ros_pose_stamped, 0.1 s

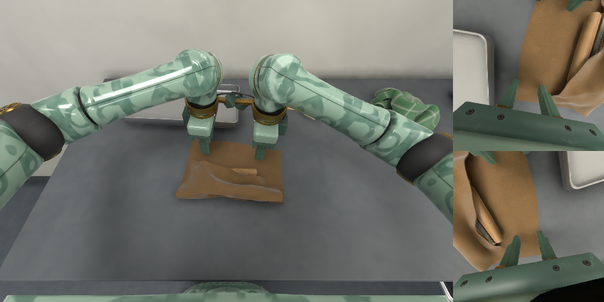R 463 -85 889, 0 0 -100, 99 -15 0, 34. L 486 52 885, 0 1 -100, -99 14 0, 40. Base. Head 0 55. Camera 156 0 1317, 57 0 -82, 0 -100 0
right_pose: {position: {x: 0.4634, y: -0.0852, z: 0.8893}, orientation: {x: 0.757, y: 0.653, z: 0.001, w: 0.001}}
right_gripper: {position: 0.0344}
left_pose: {position: {x: 0.4863, y: 0.0520, z: 0.8848}, orientation: {x: -0.657, y: 0.753, z: 0.001, w: 0.003}}
left_gripper: {position: 0.0397}
base: {forward: 0.0000, left: 0.0000, turn_left: 0.000}
head: {pan: 0.000, tilt: 0.961}

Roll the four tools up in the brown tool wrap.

right_pose: {position: {x: 0.4635, y: -0.0854, z: 0.8891}, orientation: {x: 0.757, y: 0.653, z: 0.001, w: 0.001}}
left_pose: {position: {x: 0.4862, y: 0.0522, z: 0.8844}, orientation: {x: -0.658, y: 0.753, z: 0.001, w: 0.002}}
left_gripper: {position: 0.0327}
base: {forward: 0.0002, left: 0.0000, turn_left: 0.000}
